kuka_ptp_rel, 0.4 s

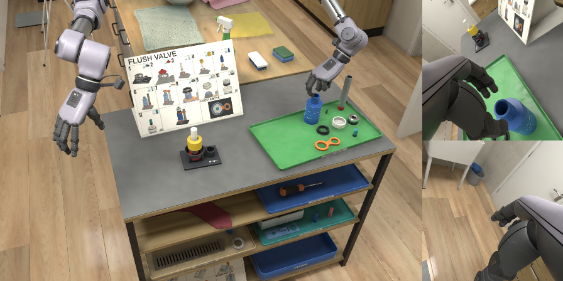R joints 44 -7 53 154 67 -143, 704 -141 1159, 0 0 -100, 87 -50 0, 96, tips 15 -12 123, 26 105 124, 5 106 125, -16 106 122, -40 102 103. L joints -9 53 57 102 -70 -109, 250 584 1000, -1 0 -100, -44 90 0, 46, tips 15 -16 124, 23 -77 125, 5 -77 125, -11 -40 66, -27 -38 59. Torso joints 772. Base. Camera 1513 218 1916, -73 -2 -68, -3 100 0

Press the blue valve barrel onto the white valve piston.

L: PTP_REL {A1 10.66, A2 -5.90, A3 -15.25, A4 -7.38, A5 -3.35, A6 -8.90}
L: GRIP(37.9)
L: SET_thumb({thumb_x 0.1, thumb_y -4.9, thumb_z -0.4})
L: SET_index({index_x -0.2, index_y 3.2, index_z -0.5})
L: SET_middle({middle_x 0.0, middle_y 3.0, middle_z -0.1})
L: SET_ring({ring_x 0.1, ring_y 0.0, ring_z -0.9})
L: SET_little({little_x -0.2, little_y 1.1, little_z 0.0})
